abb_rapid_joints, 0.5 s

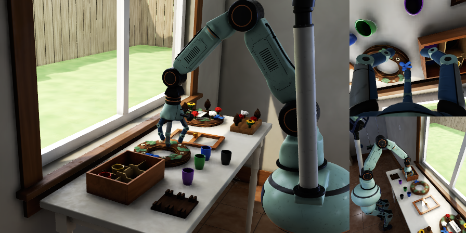R joints 2 19 111 1 39 -46, 436 -14 144, 2 1 -100, 73 68 2, 63, tips 0 -40 147, 34 20 146, -34 20 147. Torso joints 241. Base. Camera -176 1378 716, 38 -88 -30, -91 -41 4
MoveAbsJ [2.0,19.3,111.2,1.4,39.0,-45.9], vmax, fine, tool0;
g_MoveTo 63.2;
Set_thumb [0.0,-39.8,146.8];
Set_index [34.2,19.9,146.4];
Set_middle [-34.2,19.5,146.6];
Set_torso [241.4];
Set_base [0.0,0.0,0.0];

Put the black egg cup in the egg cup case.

MoveAbsJ [19.2,12.7,125.2,6.0,32.8,-105.3], vmax, fine, tool0;
g_MoveTo 63.1;
Set_thumb [0.0,-39.4,146.7];
Set_index [33.7,19.5,146.3];
Set_middle [-33.8,19.5,146.5];
Set_base [0.0,-0.2,0.0];
